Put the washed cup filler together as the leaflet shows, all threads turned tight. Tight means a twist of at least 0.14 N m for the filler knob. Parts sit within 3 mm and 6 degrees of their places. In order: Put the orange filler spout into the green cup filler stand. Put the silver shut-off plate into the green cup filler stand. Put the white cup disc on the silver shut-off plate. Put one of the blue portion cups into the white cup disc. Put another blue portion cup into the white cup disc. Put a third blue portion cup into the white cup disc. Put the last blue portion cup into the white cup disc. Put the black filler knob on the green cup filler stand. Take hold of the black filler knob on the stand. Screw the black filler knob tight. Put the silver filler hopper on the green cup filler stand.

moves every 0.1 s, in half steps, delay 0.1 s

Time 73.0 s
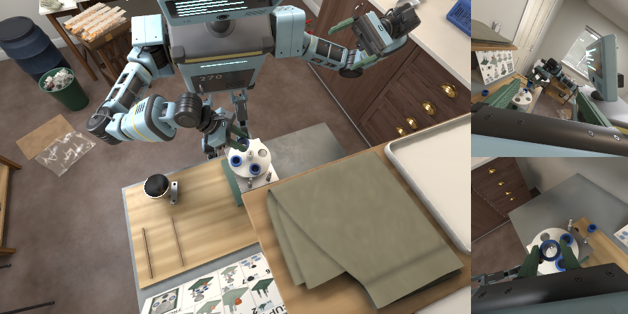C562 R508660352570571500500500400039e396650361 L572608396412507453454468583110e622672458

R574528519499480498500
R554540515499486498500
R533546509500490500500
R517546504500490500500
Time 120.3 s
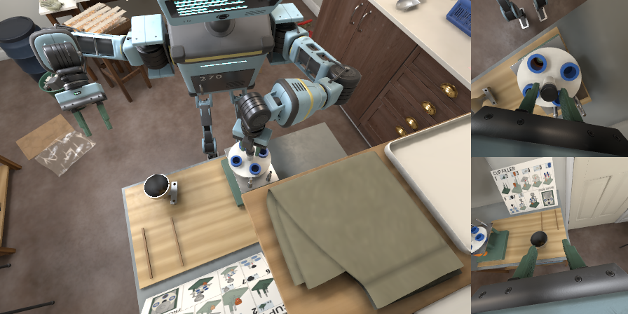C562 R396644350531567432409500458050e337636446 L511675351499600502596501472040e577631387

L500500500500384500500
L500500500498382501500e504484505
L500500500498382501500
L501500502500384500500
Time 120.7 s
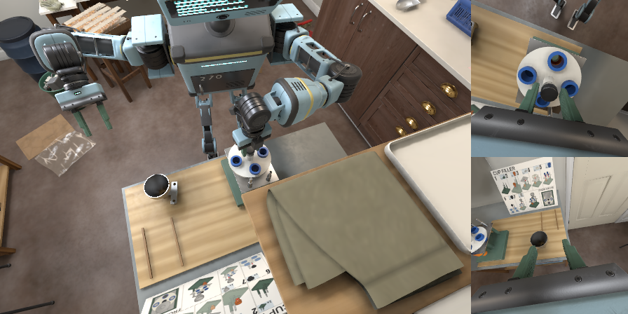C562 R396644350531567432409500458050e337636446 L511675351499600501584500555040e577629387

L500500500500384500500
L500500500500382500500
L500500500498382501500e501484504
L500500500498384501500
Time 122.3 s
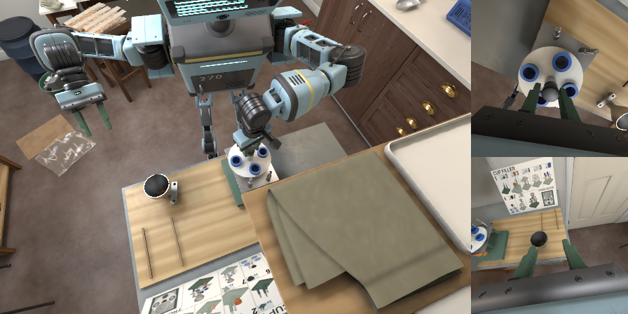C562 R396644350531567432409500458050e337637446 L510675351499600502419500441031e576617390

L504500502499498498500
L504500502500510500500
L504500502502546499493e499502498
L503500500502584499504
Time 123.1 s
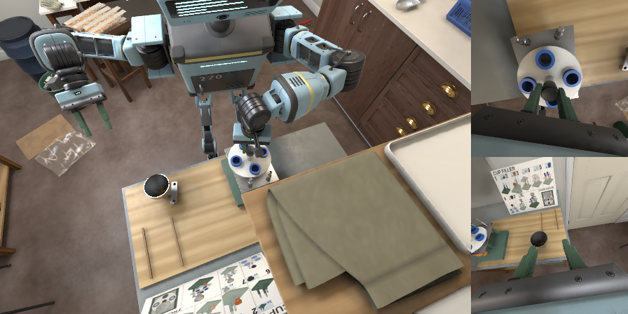C562 R396644350531567432409500458050e337637446 L510675351499600502401499515030e577620389

L503500500500608500500
L501500502500608500500
L501500502502608499500
L501500502502608499500
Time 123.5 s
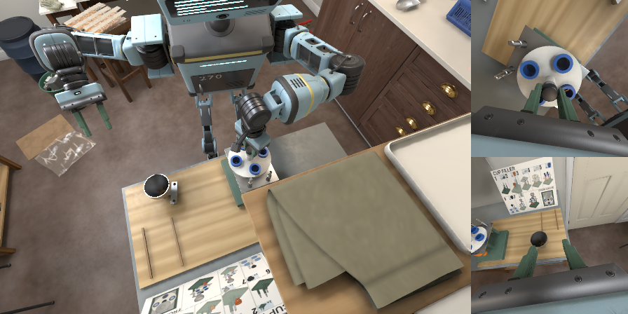C562 R396644350531567432409500458050e337636446 L511675351499600501442498581030e577623389

L501500502502608499500
L501500502500606500500
L501500502500598500500e500508497
L500498503502588499500
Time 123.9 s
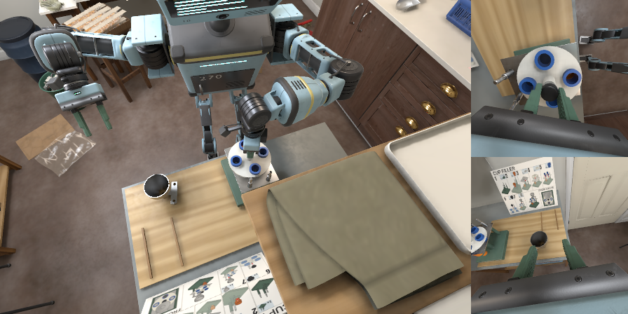C562 R396644350531567432409500458050e337636446 L511675351499600501516499599030e578627388

L500498503502576499500
L500498503502566499500
L500498503502558499500
L500498503502550499500
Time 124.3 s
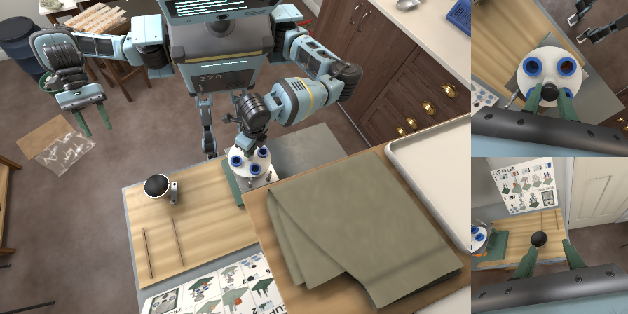C562 R396644350531567432409500458050e337636446 L511675351499600501565500576030e577628387

L500498503502544499500
L500498503502538499500
L500498503502524499500
hold
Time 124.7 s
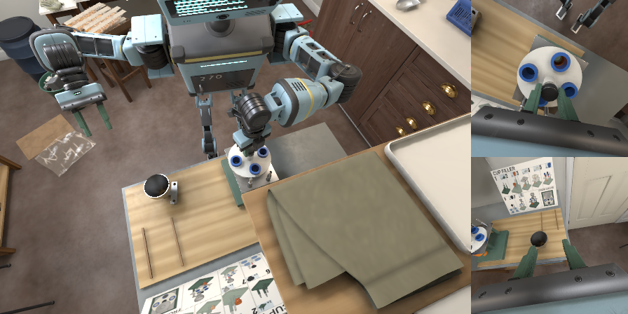C562 R396644350531567432409500458050e337636446 L511675351499600501584500554030e577630387

hold
R502514496500498500540 L500498503502500499516
R505532488500492500540 L501496504
R509552482501484502540 L503484503502498499500
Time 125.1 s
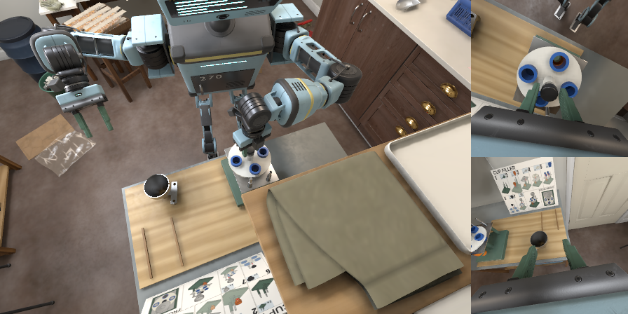C562 R397646350532567433410500457059e337636446 L511675351499600501585500553045e577630387

R515566477501474502540 L507470502503494500500
R531574472504464502530 L521458506504482505500
R547576466504456502500 L537456513508470506500e535478523
R562570461503450503500 L554460520511458509500
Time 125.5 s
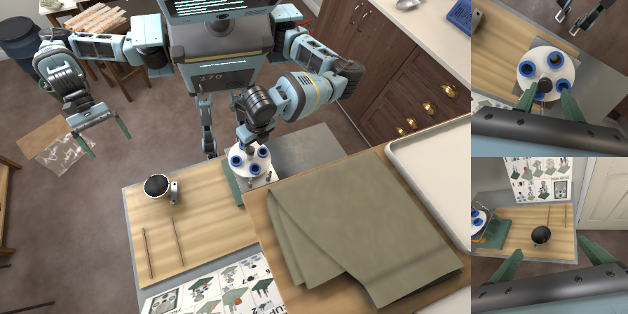C562 R402660344545568443421500438110e337637442 L514668352497600504580500560046e579627388

R568562459503448503500 L563464526510450512500
R569556458503450503500 L564468530510446515500
R568554459501452504500 L561476530510444515500
R556552464501460504500 L557480528508444516500
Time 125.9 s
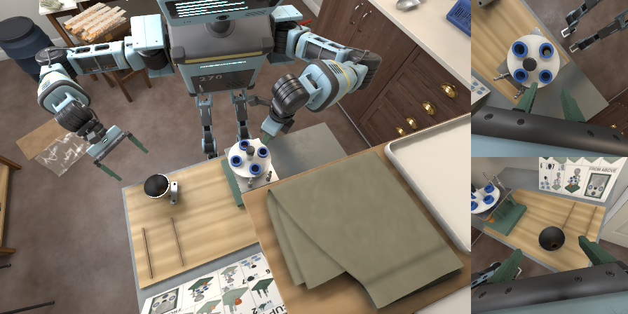C562 R416674335562570464450501414110e338642422 L527660358485599508552500585046e592625396

R541550468500468503500 L556480526507444518500
R525548479500476503500 L553480526505446519500e564504567
R511544491501484502500 L552482525503446519500
R503536497500492500500 L550482523500446518500
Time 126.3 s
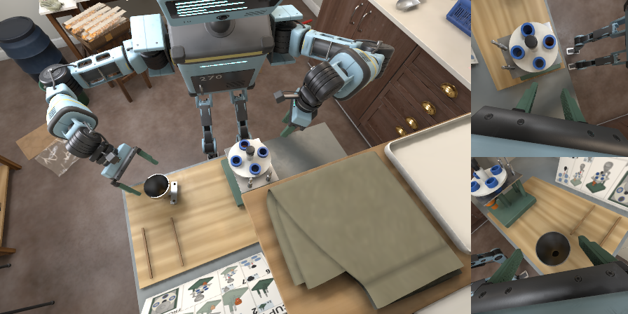C562 R424684330567572479470500404110e344648406 L539656363470595504513500599046e606627409

R500526500 L550486523500444518500
R500514500 L552484522497444518500
L552484522495446519500
R500502500 L552482522494446518500
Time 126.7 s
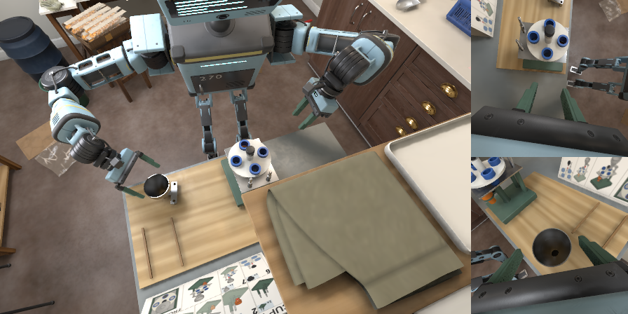C562 R424690330567571481472500404110e345649405 L550652368459591488472500596046e618630426

R500502500 L554482520493446516500
L555484519489446515500
L556484521487444516500
L560482522486444514500
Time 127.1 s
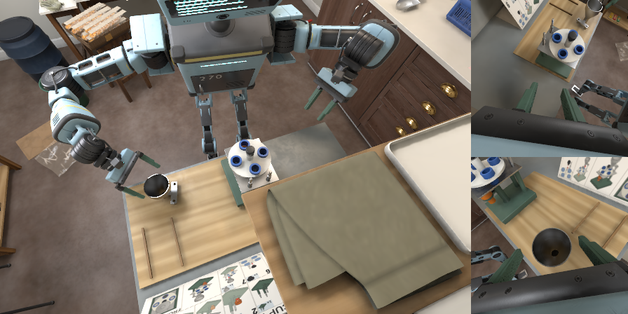C562 R424690330567571481472500404110e345650405 L562649372459584465436501577046e625633445

L565482524486446512500
L569484526485446510500
L571486526484446508500
L574486527484450506500
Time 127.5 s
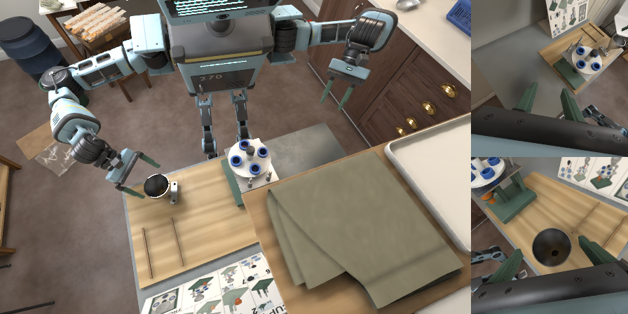C562 R424690330567571481472500404110e345649405 L576645377472576441410500544046e627638466

L573488525485456504500
L566492523487462503500e489524559
Re500492500 L556496521491470502500e486524546
L541496515496484501500
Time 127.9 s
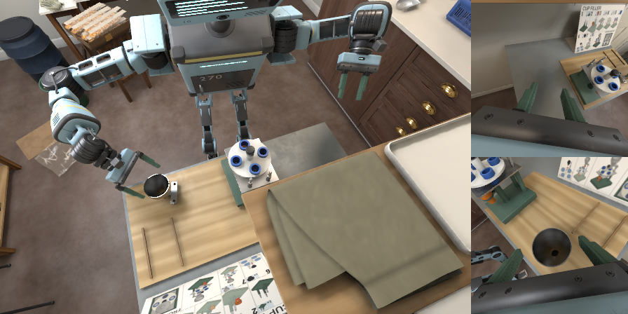C562 R424690330567572481472500404110e345650405 L591643383490569428401501514046e625643482

L527498511
R500504500501500502500 L515502506500500500500
hold
hold
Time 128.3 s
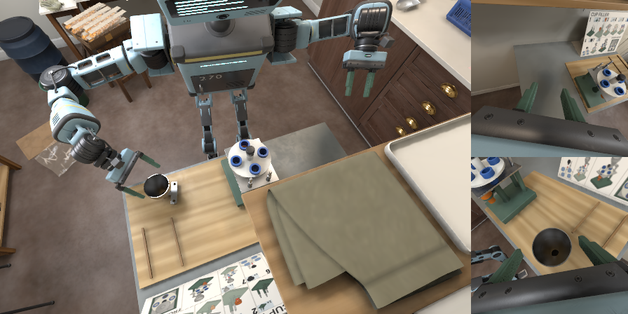C562 R424690330567572481472500404110e345648405 L597643385493567426400500509046e624645487

hold
R504514499
R510528497
R515538496
R512540495
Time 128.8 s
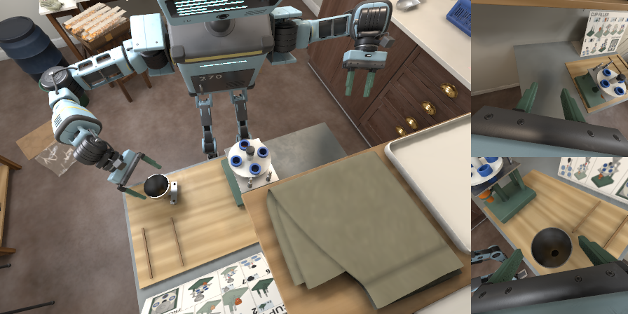C562 R425693329567572481472500404110e345649404 L597643385493567426400500509046e624645487

R510536497
R509530498
R504522499
R502516499
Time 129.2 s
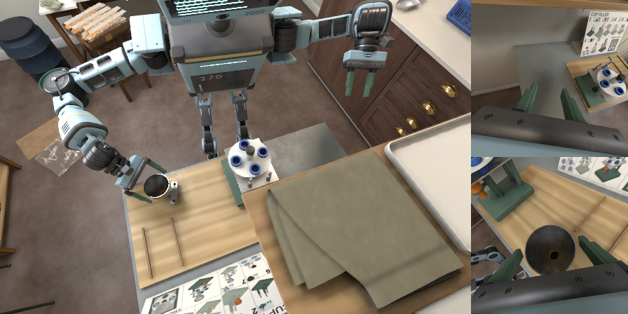C562 R427700328567572481472500404110e346652402 L597643385493567426400500509046e624645487

hold
hold
R500500500498500501470
hold
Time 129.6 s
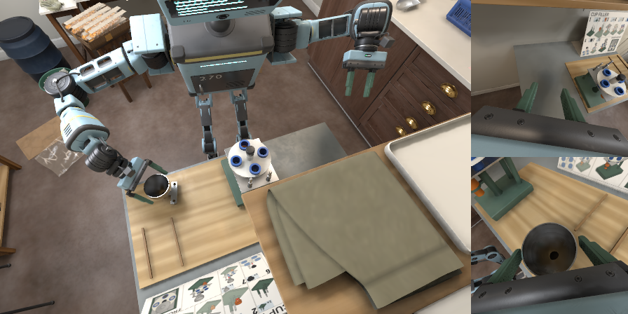C562 R428702328567572481472500404110e347652402 L597643385493567426400500509046e624645487

hold
hold
hold
hold
R501486502
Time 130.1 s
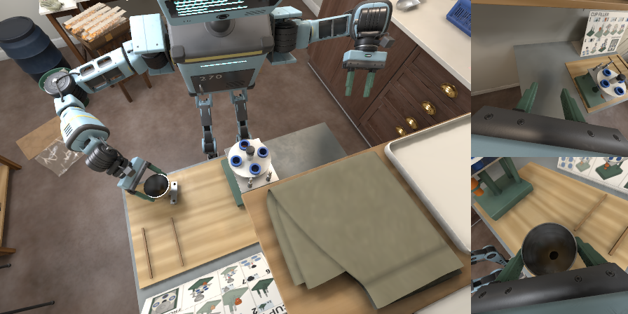C562 R428702328566572480472500404091e347652402 L597643385493567426400500509046e624645487

R503470500
R508450494499504498500
R515438487502512499500
R532426476502520499500
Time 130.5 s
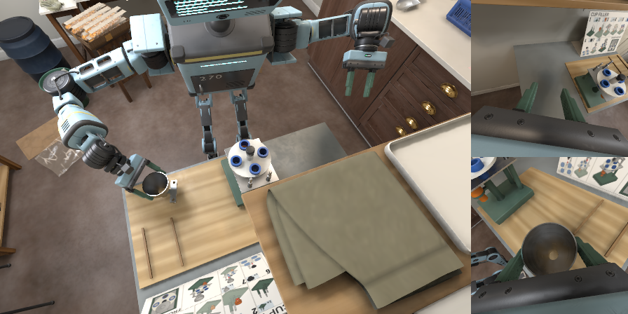C562 R429695328566572479470500405091e346651402 L597643385493567426400500509046e624645487

R548422467500524500500
R562422461499528498500
R569426461499530498500
R573430465500534500500
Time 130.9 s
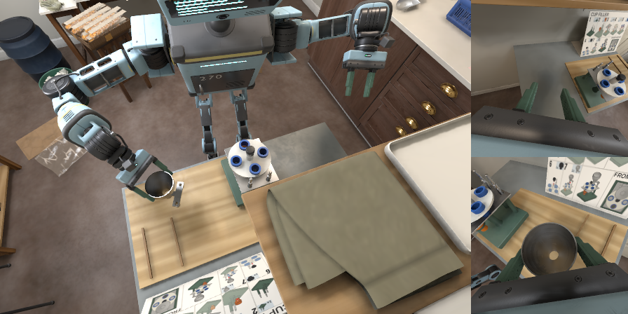C562 R439679320561572467453500412091e351649395 L597643385493567426400500509046e624645487

R577432470502536499500e555472435
R582436476500538497500e561468436
R584438482499538498500e573466434
R585444489500540500500e580466436
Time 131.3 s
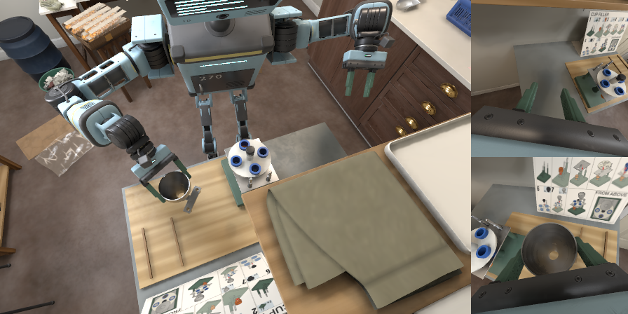C562 R456665314550572452431500427091e362644381 L596643385493568427400500509046e624645487

R586442496500540497500e591458440
R587448508500540497500
R588452515502540499500
R589458525500538500500
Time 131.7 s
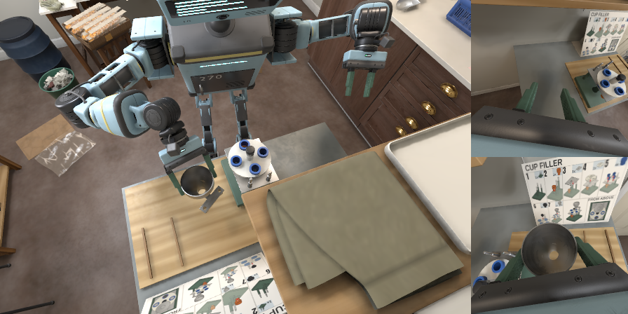C562 R475653314534572440413500451091e381635368 L596643385493567426400500509046e624645487

R589462532500538500500
R587468542502536499500
R585474549502534499500
R580482553499532498500
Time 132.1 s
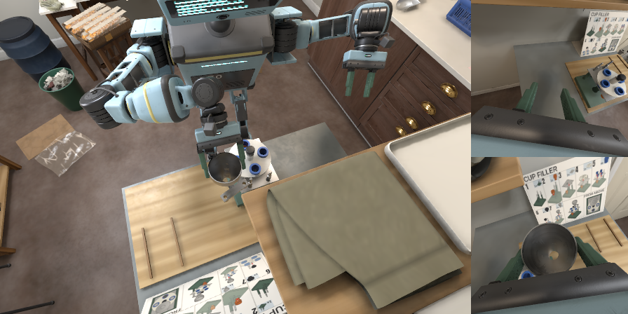C562 R494646321516573433403500476091e406626360 L597643385493567426400500509046e624645487

R576488556499528498500e608462511
R566494557500524500500e590454521
R555500553500518500500e576446528
R543510545500514500500e556456526
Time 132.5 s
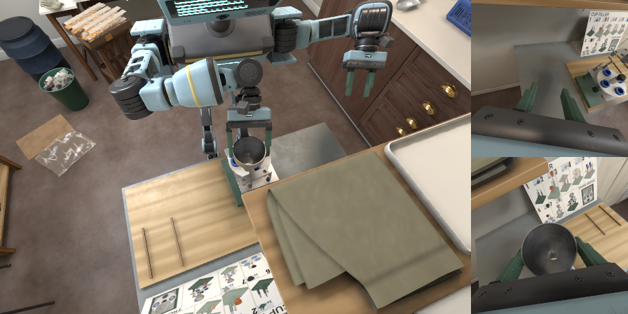C562 R509644333502572431400500496091e429617362 L597643385493567427400500509046e624645487

R531514534500510500500e539468522
R517520520500506500500e523480515
R506518508e509488508
R501512502e501496502
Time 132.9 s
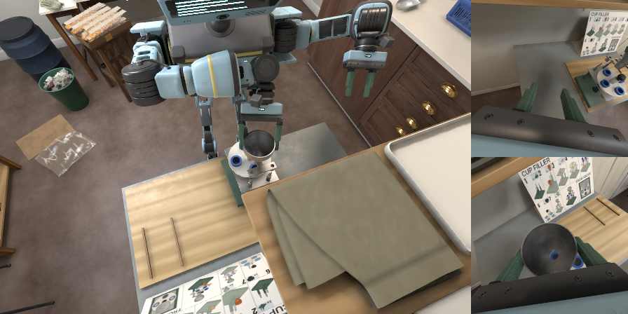C562 R515648339497572431400500503091e439610367 L597643385493567426400500509046e624645487

R500506500
R500506500
hold
R500502500
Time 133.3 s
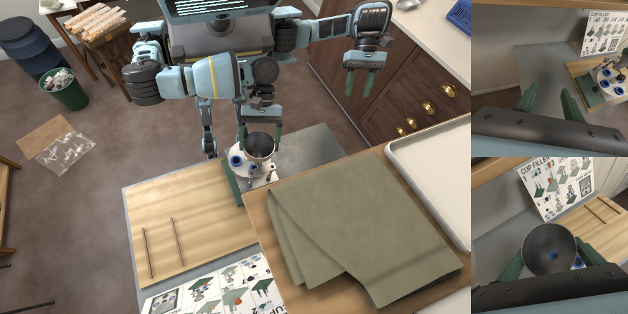C562 R515650339498572431400500503091e439610367 L597643385493567426400500509046e624645487

hold
hold
R498500501
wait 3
R500500497
R500502497
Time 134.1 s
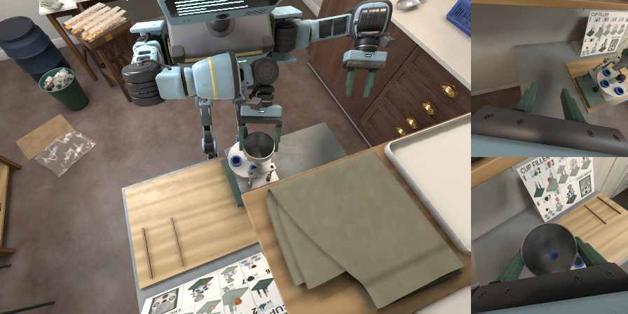C562 R515650339498572431400500503091e439610367 L597643385493567426400500509046e624645487

R500504497501498502500
R500504497
R499504496498498501500
R499508498
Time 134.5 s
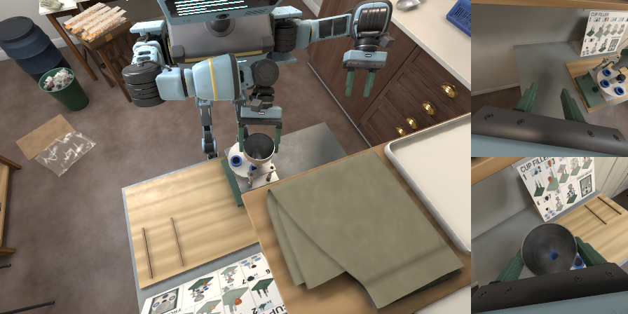C562 R515651338498573431400499502091e439611366 L597643385493567426400500509046e624645487

R500510500
R501508502
R501506502
R500508500
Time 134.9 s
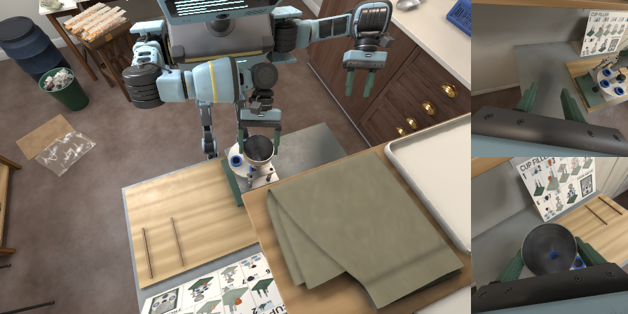C562 R515653338498572431400499502091e439612366 L597643385493567426400500509046e624645487

R500510500
R500510500
R500510500
R500510500
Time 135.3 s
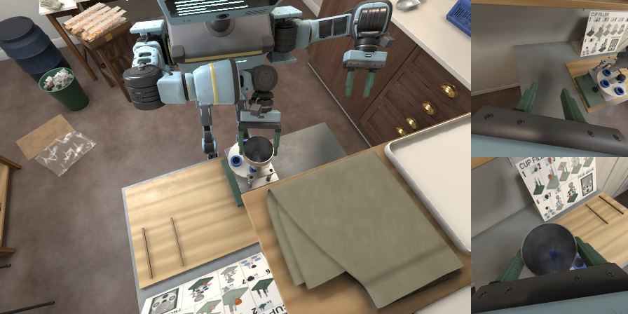C562 R515655338498572431400499502091e439613366 L597643385493567426400500509046e624645487

R498510501499500498500
R500510503497500500500
R500510503496500498500
R500510503496500498500
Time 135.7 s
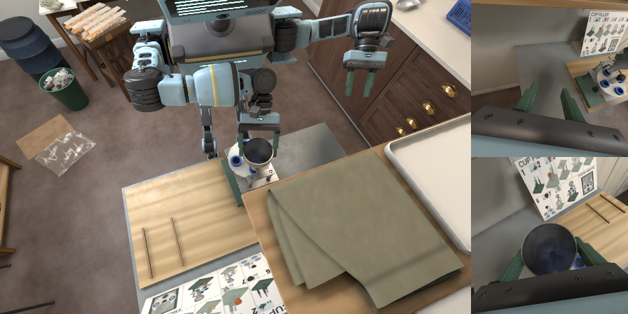C562 R515657338498572430400499502091e439614365 L597643385493567426400500509046e624645487

R498510501496500498500
R498508501
R500508500
R500506500
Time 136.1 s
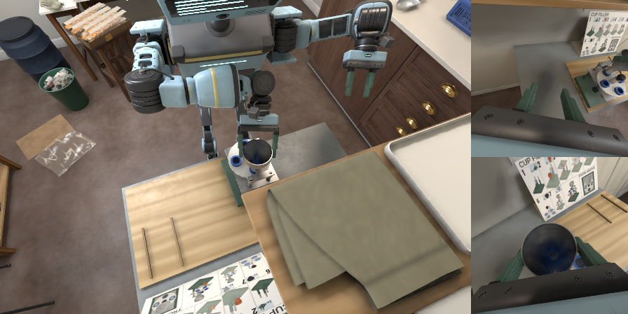C562 R515660339499570428400500501091e439615365 L597643385493567426400500509046e624645487

R500506500
hold
R500504500
R500504500500500500500
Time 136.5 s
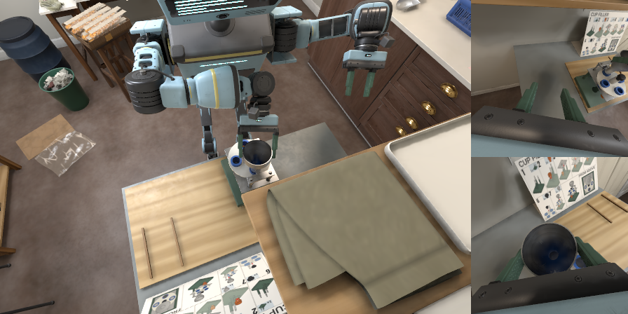C562 R515660339499569428400500501091e439615365 L597643385493567426400500509046e624645487

hold
R500500500
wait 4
R500500500500500500519
hold
hold
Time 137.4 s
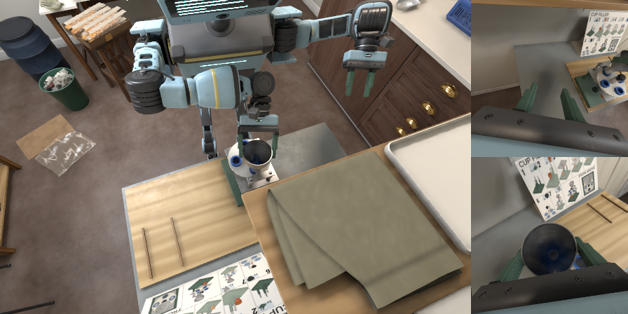C562 R515660339499569428400500501092e439615365 L597643385493567426400500509046e624645487

hold
R500494503
R499484508
R495468512
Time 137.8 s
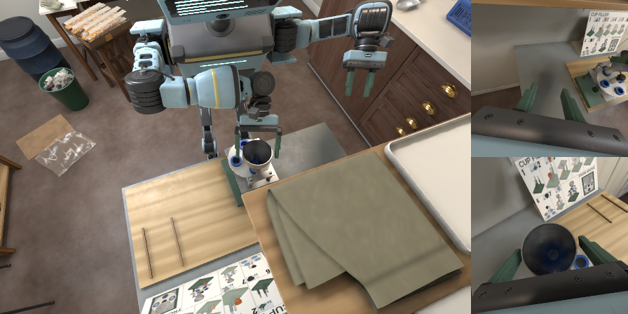C562 R515660339499569428400500501110e439615365 L597643385493567426400500509046e624645487

R489448517
R474438519
R453442516e453452513
R431450511503500500500e432446515
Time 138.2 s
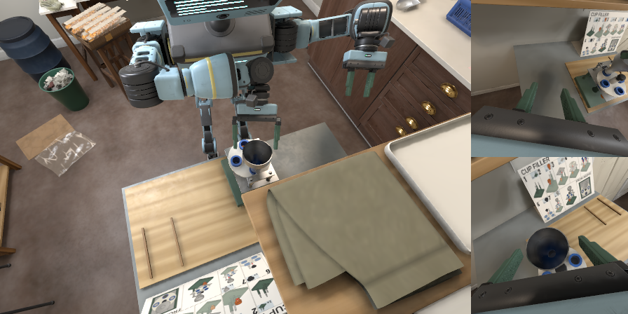C562 R512650342499569428400500501110e436610366 L597643385493567426400500509046e624645487

R413460508e414462509
R402468504e403480506
R399474501
R403472500503500500500
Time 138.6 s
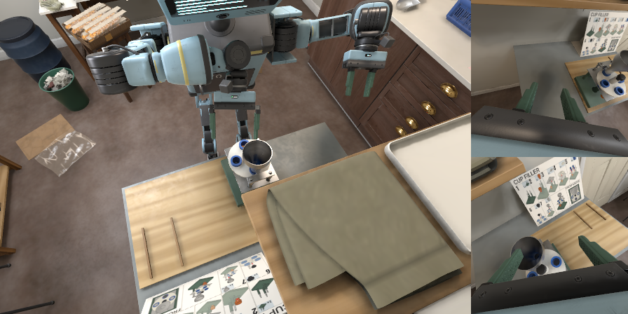C562 R494641344499570428400500501110e418602369 L597643385493567426400500509046e624645487

R413470499
R425474498
R438482494
R452490496
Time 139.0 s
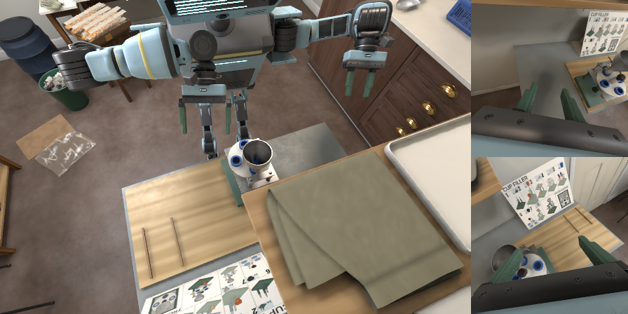C562 R475635344500571429400501501110e399602371 L596643385493567426400500509046e624645487

R466494497
R479498497
R490500498
hold
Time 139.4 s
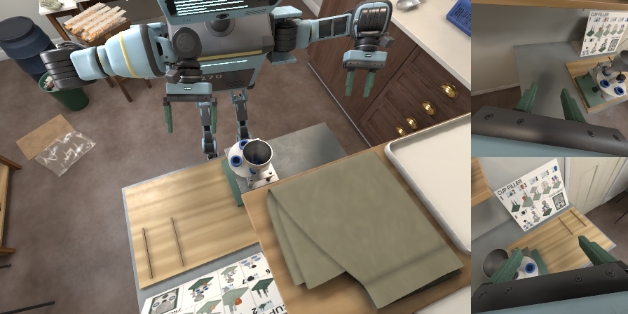C562 R467633343499571429400500501110e391603373 L597643385493567426400500509046e624645487

hold
hold
hold
hold
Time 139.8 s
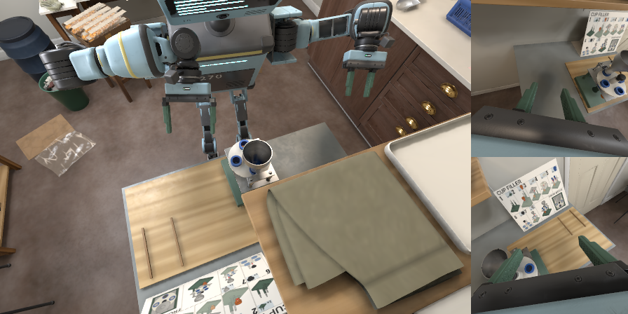C562 R467634343499571429400500501110e391604373 L597643385493567426400500509046e624645487

hold
hold
hold
hold
